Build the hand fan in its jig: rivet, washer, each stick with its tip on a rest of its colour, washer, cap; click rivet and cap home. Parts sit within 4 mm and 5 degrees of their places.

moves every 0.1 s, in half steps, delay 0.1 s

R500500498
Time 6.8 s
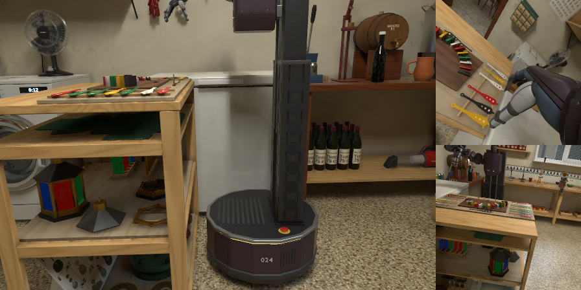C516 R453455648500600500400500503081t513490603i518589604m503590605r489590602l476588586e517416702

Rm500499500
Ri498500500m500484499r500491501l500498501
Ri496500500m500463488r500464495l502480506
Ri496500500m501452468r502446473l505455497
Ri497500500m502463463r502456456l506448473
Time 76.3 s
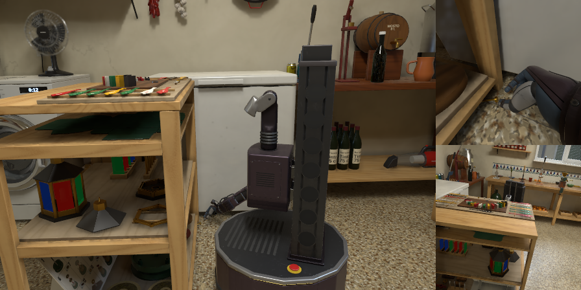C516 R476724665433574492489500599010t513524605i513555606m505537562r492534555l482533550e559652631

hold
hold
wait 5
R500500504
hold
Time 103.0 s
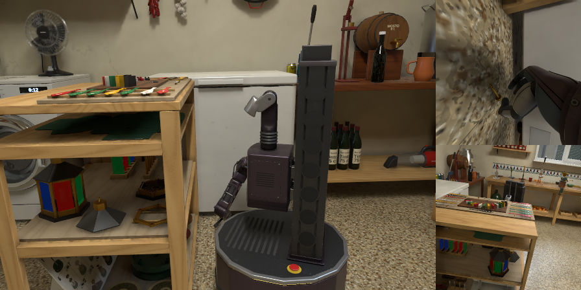C516 R513729658560575529457499590012t514522591i514557592m505536562r492534555l482533550e530637637

hold
hold
hold
hold
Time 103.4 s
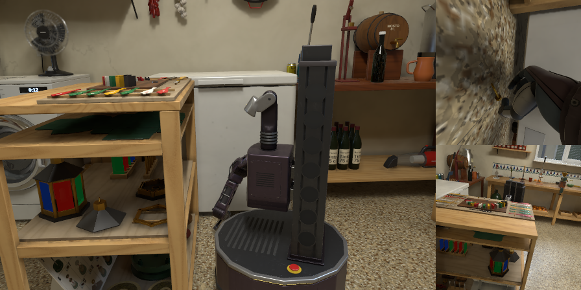C516 R513729658562572531455500590012t514522591i514557592m505536562r492534555l482533550e528637637

hold
R504514504t500505500i500495500
R506528506502502500500
R506530504
R502522500i501495500
R500512500i500495500
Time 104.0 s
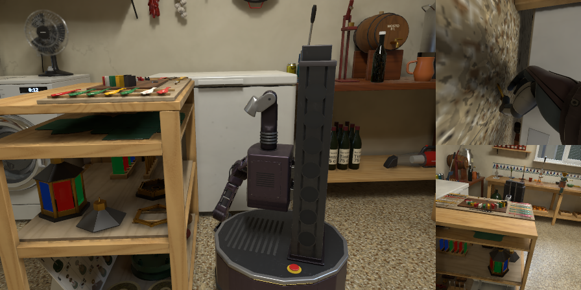C516 R514733659563572531456500590005t514527591i515552592m505536562r492534555l482533550e527641634

R500508500t500501500i500495500
Rt500502500i500495500
Rt501503500i501495500
Rt501504500i501495500
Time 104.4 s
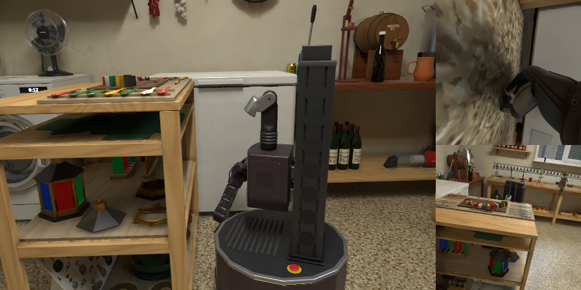C516 R514735659563572531456500590001t514528591i515547592m505536562r492534555l482533550e527642633

Rt500504499i501495499
Rt500504500
Rt500501499i500498499
Rt501503498i501496497m500500499r500500499l500500499
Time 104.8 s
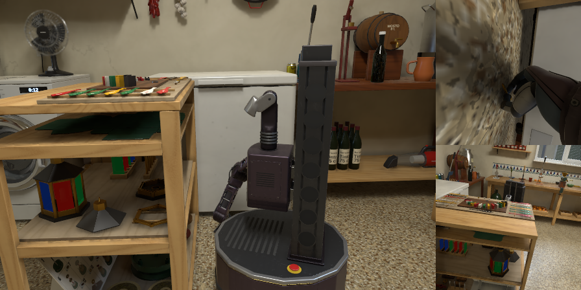C516 R514735659563572531456499590000t514532591i516545593m505536562r492534555l482533550e527642633

Rt501503497i501495497m500500497r500500497l501500498
Rt501504498i501494497
R500500498m500500497l501500498
Rm500500497r500500498l500500498
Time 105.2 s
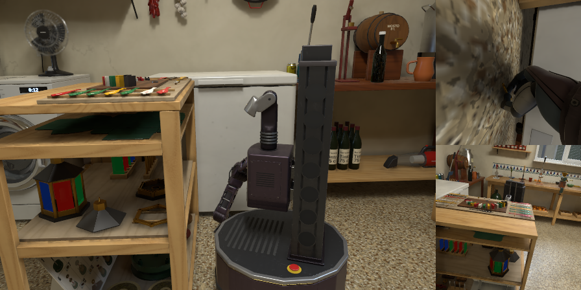C516 R514735659563572531456500590000t515532590i516545592m505536559r492534553l483533548e527642633

Rr500500498l500500498
R500494498m500500497r500500498l500500498
R500488500
R500478500t500503498i501496498r500501498l500501498
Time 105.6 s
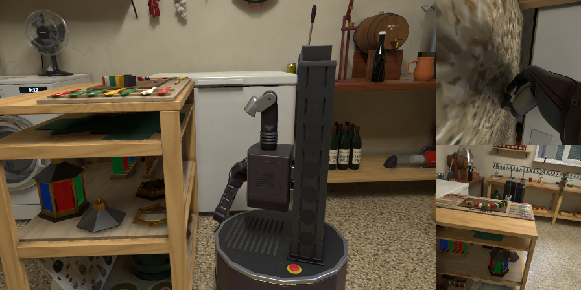C516 R514734659563572531456500590000t515531590i516544592m505537556r492534551l482533546e527641634

R500472500t500502499i500497499l500501499
R500470500m500500501
R500472500i500497498r500500501l500500501e501476514
R502482500
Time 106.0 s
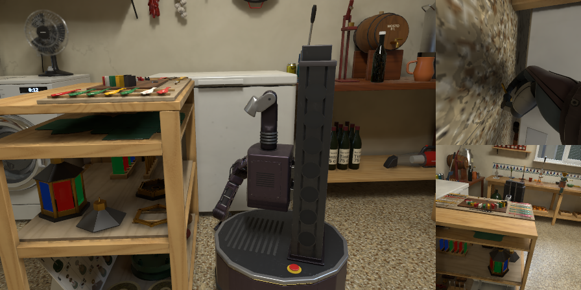C516 R514729659563572531456500590000t515531591i516544592m505536556r492535549l482534545e529637637

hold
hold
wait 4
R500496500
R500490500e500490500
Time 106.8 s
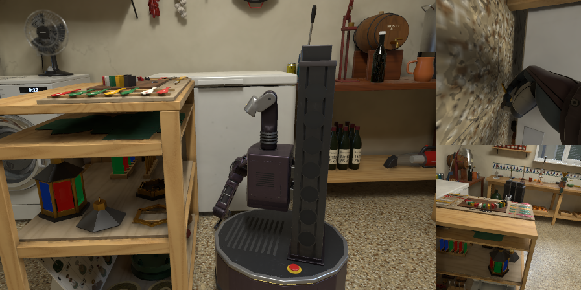C516 R514728659563572531456500590000t515531591i516544592m506536556r492534550l482534546e528636637

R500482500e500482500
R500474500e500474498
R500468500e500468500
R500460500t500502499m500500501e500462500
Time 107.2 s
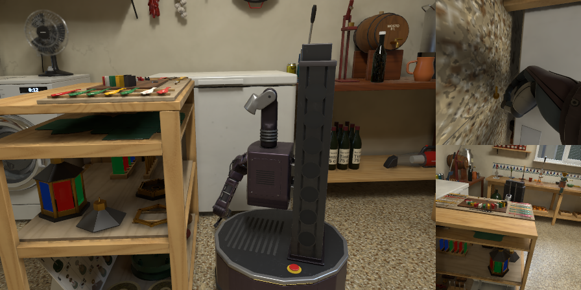C516 R514724659563572531456500590000t515532590i516543591m506536556r492534550l482534546e528632637

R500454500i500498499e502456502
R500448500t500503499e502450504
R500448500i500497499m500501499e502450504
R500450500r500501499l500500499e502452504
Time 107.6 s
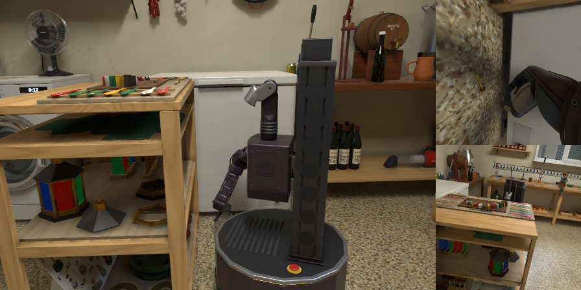C516 R514714659563572531456500590000t515533590i516543591m506537557r492534550l482534546e529623638

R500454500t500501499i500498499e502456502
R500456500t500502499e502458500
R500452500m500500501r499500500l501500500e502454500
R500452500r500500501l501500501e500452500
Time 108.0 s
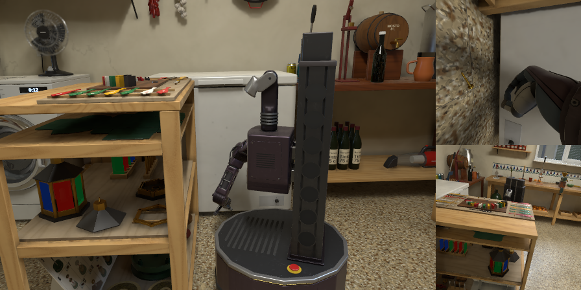C516 R514706659563572531456500590000t514533590i516542591m506537556r492535550l482534545e529614638

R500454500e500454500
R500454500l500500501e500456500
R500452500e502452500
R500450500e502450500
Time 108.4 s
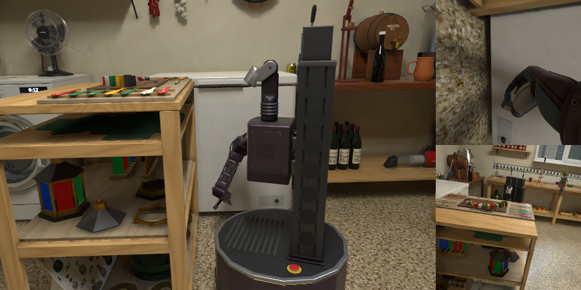C516 R514696659563572531456500590000t514533590i516542591m506537557r492535551l482534546e529605638

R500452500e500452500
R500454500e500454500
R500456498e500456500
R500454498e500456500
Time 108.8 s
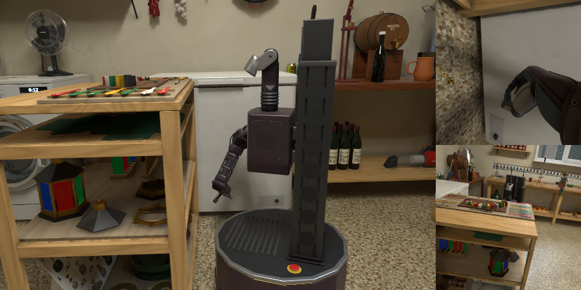C516 R514687659563572531456500590000t514533590i516542591m506537557r492535551l482534546e529596638

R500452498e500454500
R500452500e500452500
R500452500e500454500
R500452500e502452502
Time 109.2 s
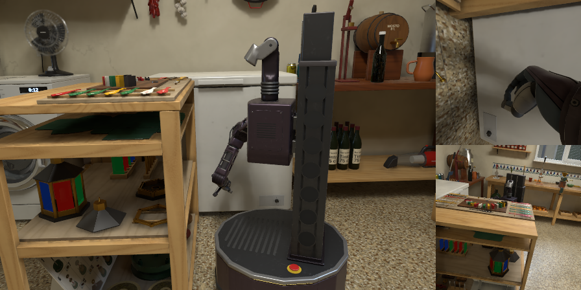C516 R514679659563572531456500590000t514533590i516542591m506537557r492535551l482534546e529587638

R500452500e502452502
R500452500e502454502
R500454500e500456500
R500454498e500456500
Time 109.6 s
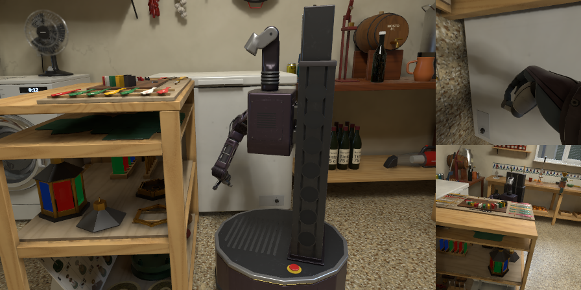C516 R514669659563572531456500590000t514533590i516542591m506537557r492535551l482534546e529578638

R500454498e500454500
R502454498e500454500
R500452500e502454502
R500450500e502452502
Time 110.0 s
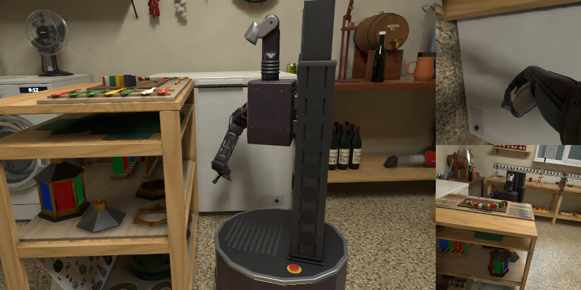C516 R514661659563572531456500590000t514533590i516542591m506537557r492535551l482534546e529569638

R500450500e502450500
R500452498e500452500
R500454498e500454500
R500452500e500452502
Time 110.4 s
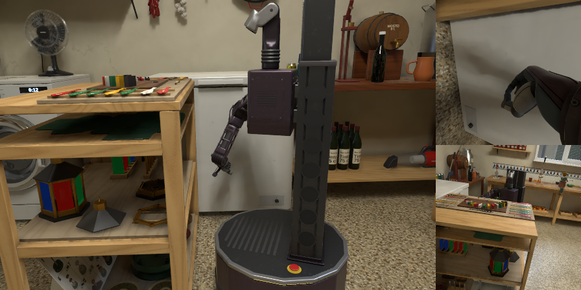C516 R514651659563572531456500590000t514533590i516542591m506537557r492535551l482534546e529560638

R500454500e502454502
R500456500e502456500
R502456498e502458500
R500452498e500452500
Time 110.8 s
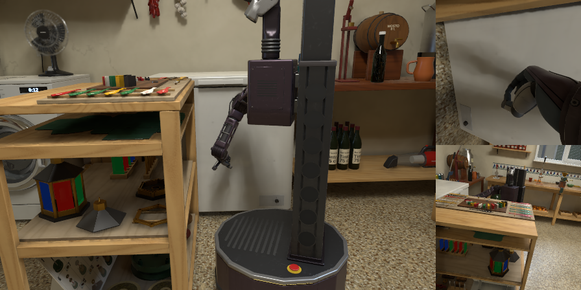C516 R514642659563572531456500590000t514533590i516542591m506537557r492535551l482534546e529551638

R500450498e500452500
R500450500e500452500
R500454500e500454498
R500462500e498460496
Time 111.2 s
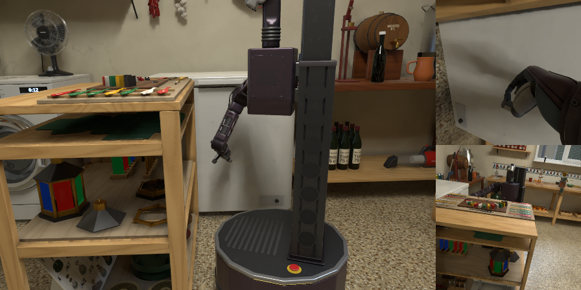C516 R514634659563572531456500590000t514533590i516542591m506537557r492535551l482534546e529542638

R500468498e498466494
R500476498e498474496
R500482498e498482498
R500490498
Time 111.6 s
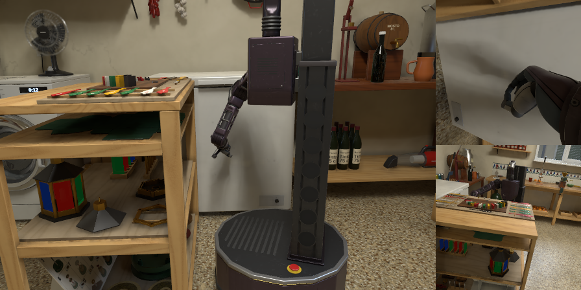C516 R514629659563572531456500590000t514533590i516542591m506537557r492535551l482534546e528537637

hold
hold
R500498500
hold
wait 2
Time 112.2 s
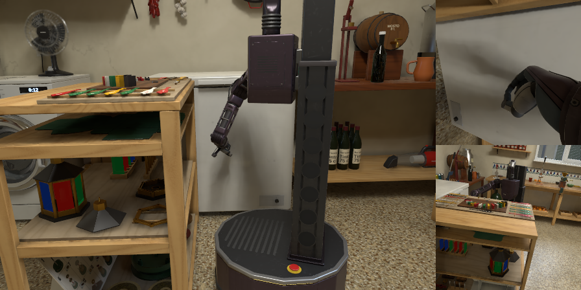C516 R514628659563572531456500590000t514533590i516542591m506537557r492535551l482534546e528537637

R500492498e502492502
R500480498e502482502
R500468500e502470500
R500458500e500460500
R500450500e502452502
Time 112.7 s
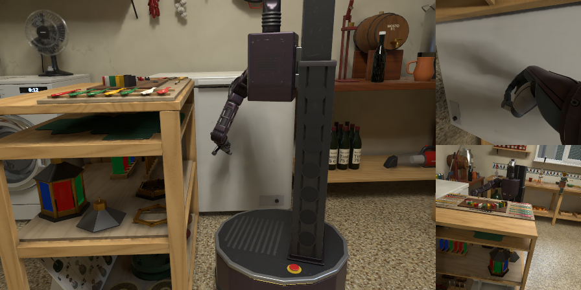C516 R514624659563572531456500590000t514533590i516542591m506537557r492535551l482534546e528531637

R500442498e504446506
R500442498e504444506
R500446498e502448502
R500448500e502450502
